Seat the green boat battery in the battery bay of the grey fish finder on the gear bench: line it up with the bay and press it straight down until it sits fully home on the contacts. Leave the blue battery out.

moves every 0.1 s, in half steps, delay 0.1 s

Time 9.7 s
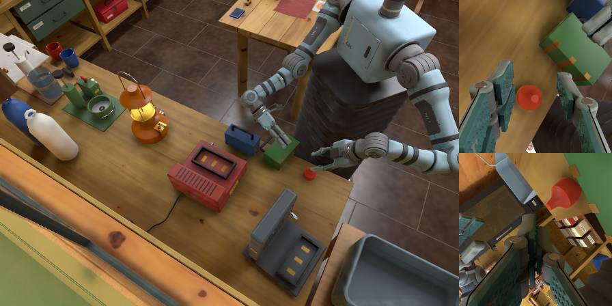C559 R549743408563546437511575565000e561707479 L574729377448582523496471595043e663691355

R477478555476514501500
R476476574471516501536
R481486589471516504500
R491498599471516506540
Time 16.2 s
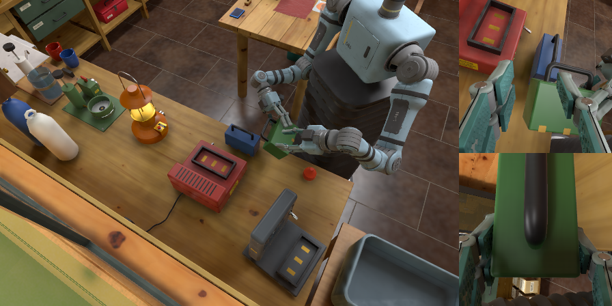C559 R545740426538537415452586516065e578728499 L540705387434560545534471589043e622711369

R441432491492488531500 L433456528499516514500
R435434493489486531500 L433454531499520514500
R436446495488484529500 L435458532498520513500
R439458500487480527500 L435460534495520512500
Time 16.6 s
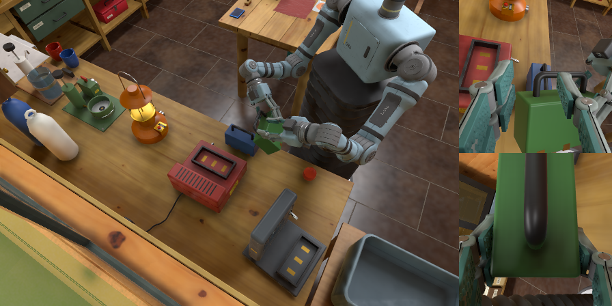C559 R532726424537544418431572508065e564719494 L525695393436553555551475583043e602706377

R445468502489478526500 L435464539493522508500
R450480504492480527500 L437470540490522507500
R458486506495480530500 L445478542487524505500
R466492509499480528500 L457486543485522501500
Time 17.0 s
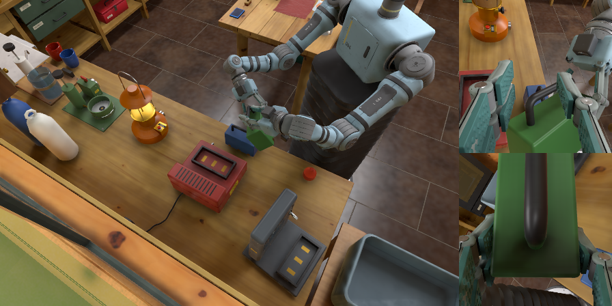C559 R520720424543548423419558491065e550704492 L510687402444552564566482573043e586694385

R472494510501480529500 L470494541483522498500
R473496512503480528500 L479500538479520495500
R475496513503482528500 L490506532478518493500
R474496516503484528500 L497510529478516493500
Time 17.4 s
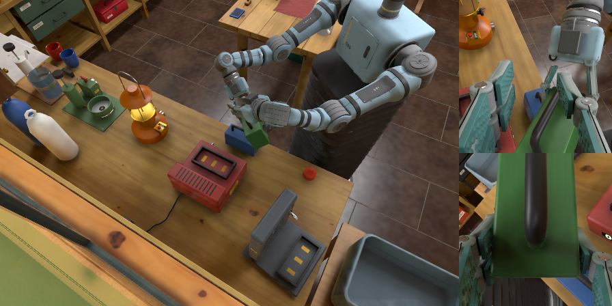C559 R513720425543560433411540478065e543691489 L503686411458561567579489560043e576679393

R472498519502484530500 L501512529477516492500
R469498523501484529500 L505514527477514492500
R467496524499484528500 L508514523478514493500
R468494526498486526500 L508512519481512494500
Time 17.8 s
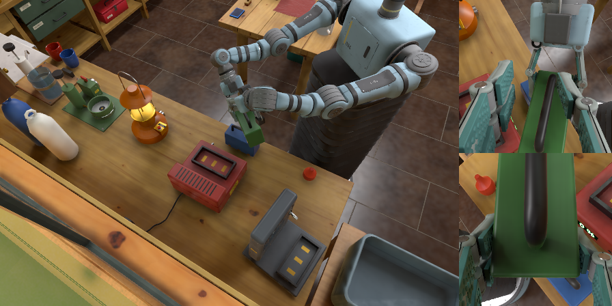C559 R507721429537572441408521467065e540683488 L502689417470573561586492551043e573670399

R472494524498488522500 L508510516484510495500
R474492520498490517500 L509508513486508494500
R482492516496492514500 L507506510489506497500
R489490513496494509500 L506504508492504497500
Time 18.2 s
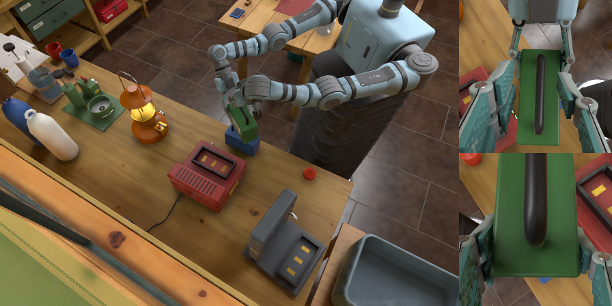C559 R500721434530578446410505458065e538678489 L503692421479581554589494545043e571665403

R497492506 L506502503
hold
hold
R503494501496500500500
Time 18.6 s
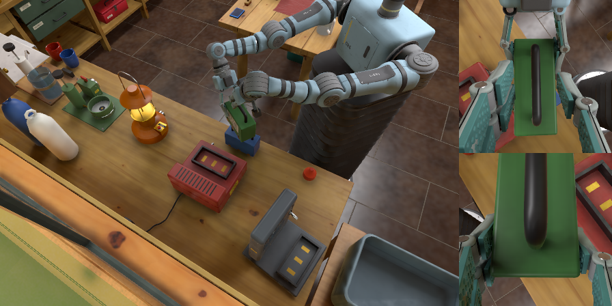C559 R498721435528579446411501455065e538677490 L504692421481584551590495543043e571664404

hold
hold
R504492503496500497500
hold
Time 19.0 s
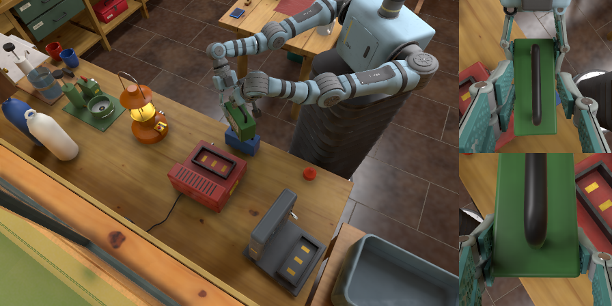C559 R498721435527579446411500455065e538678490 L504692421481584551590494543043e571664404

L505496502
L506496503
hold
R504492503495500498500
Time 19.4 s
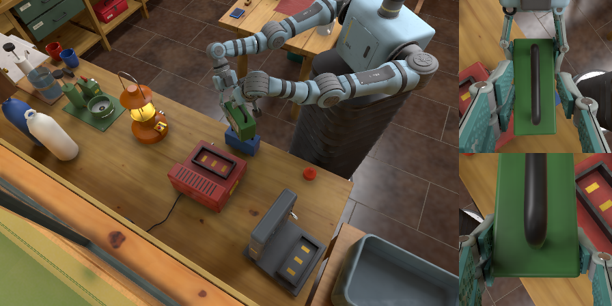C559 R498721435528579446411501455065e538678490 L504692421481584551590494543043e571665404

hold
hold
R501494502 L502518508500500500487
L500540513500498500481
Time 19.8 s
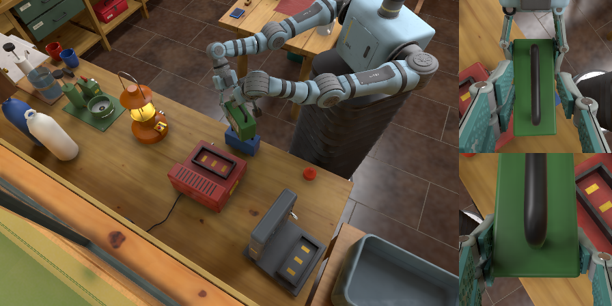C559 R498721435528579445411500455065e538678490 L504692422481584551590494543043e571665404

L499552516
L499550516500498500500
L500542513
L501530511
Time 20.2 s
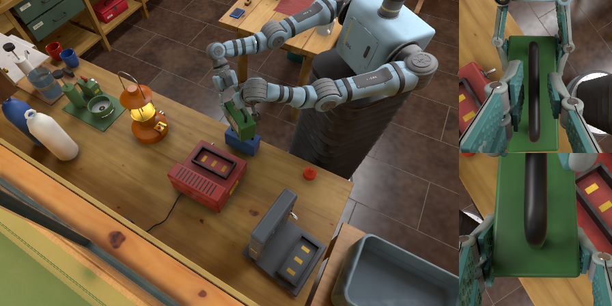C559 R498721435528579445411500455065e538677490 L503701424480584551590494544024e571673407

L503512505
L504502503
hold
L503498501500500500476
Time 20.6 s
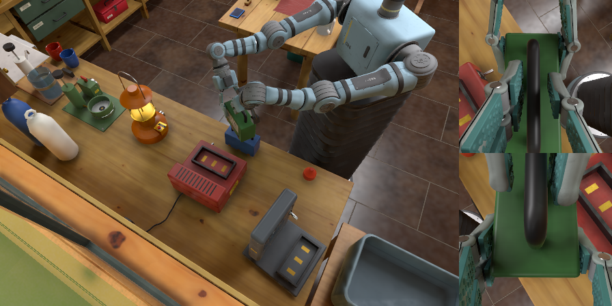C559 R498721435528579445411500455065e538677490 L503707426480584551589494544024e571676408

hold
hold
hold
hold
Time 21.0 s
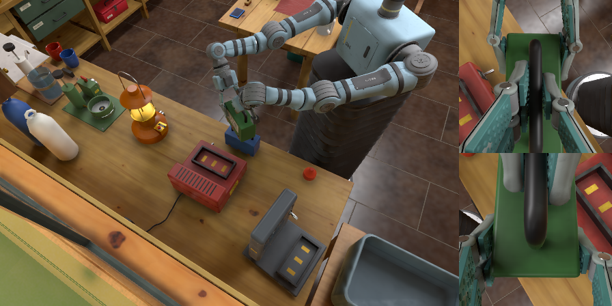C559 R498721435528579445411500455065e538678490 L503707426480584551589494545011e571675408

hold
R505498502502500499519
hold
hold
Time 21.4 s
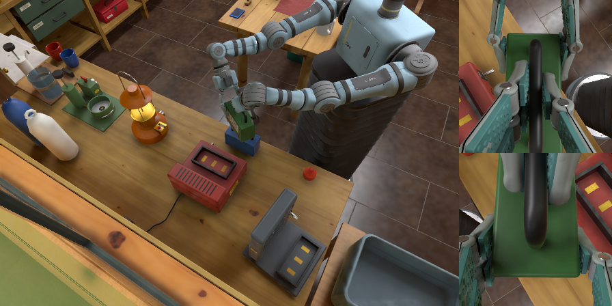C559 R498721435528579445411500455065e538678490 L503707426479583552589494545011e571676407

hold
hold
L504490503
hold
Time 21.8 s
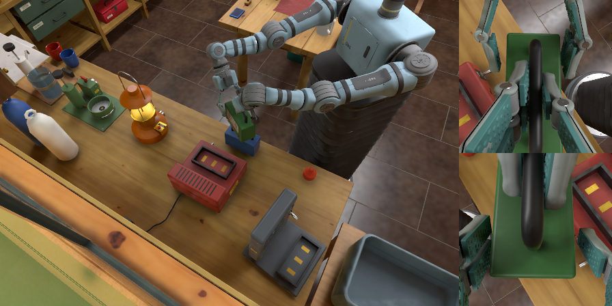C559 R498721435528579445411500455084e538677490 L503707426480584551589494544011e571676408

hold
R499492507500500500512
R495476516
R490460528
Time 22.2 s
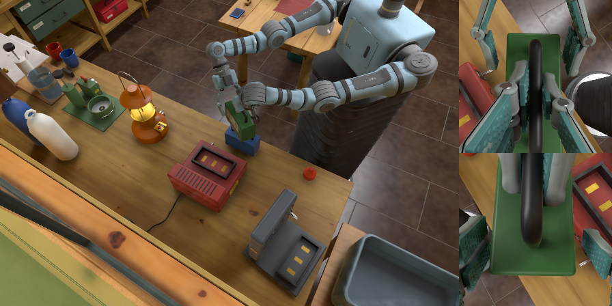C559 R498720436528579445411501455096e537677490 L503707426480584551589494544011e571676408

R487450536
R487450536
R488454533
R492464524
